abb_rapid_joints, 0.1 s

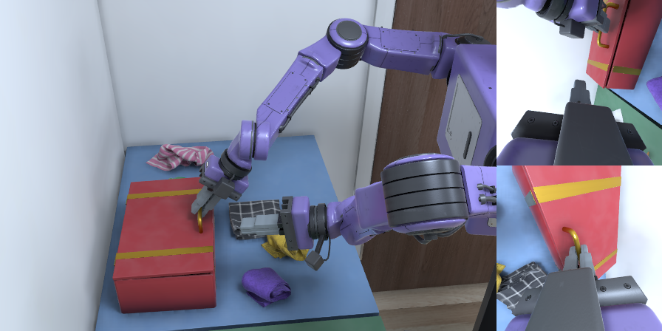R joints 101 2 63 69 -88 -61 -5, 657 55 145, 57 9 -81, 80 14 58, 9. L joints 123 37 30 134 -156 -94 73, 537 171 204, 98 -4 -18, -18 0 -98, 0. Torso joints 739. Base. Camera 435 950 890, 10 -82 -57, -99 -11 -2
T_ROB_R: MoveAbsJ [101.3,1.7,63.1,68.9,-87.7,-61.1,-4.6], vmax, fine, tool0;
T_ROB_R: g_MoveTo 8.8;
T_ROB_L: MoveAbsJ [122.6,36.8,29.6,134.1,-155.9,-94.1,73.1], vmax, fine, tool0;
T_ROB_L: g_MoveTo 0.0;
Set_torso [738.7];
Set_base [0.0,0.0,0.0];

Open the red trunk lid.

T_ROB_R: MoveAbsJ [102.4,1.9,63.0,69.8,-88.2,-61.0,-3.8], vmax, fine, tool0;
T_ROB_R: g_MoveTo 6.6;
T_ROB_L: MoveAbsJ [122.6,36.9,29.6,134.2,-156.0,-94.2,73.1], vmax, fine, tool0;
T_ROB_L: g_MoveTo 0.1;
